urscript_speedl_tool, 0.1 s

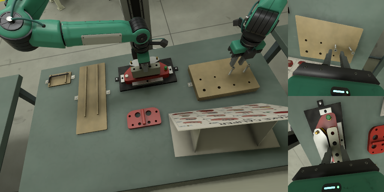R -65 626 478, 0 100 0, 13 0 -99, 30. L 337 618 457, 0 100 0, 99 0 14, 27. Base. Camera 1541, -10 89 45, 99 11 0

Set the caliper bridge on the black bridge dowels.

speedl(in_tool([0.000, 0.000, 0.000, 0.00, 0.00, 0.00]), a=5) # right
rq_move(218) # right
speedl(in_tool([0.000, 0.000, 0.000, 0.00, 0.00, 0.00]), a=5) # left
rq_move(193) # left
set_base([0.000, 0.000, 0.00])
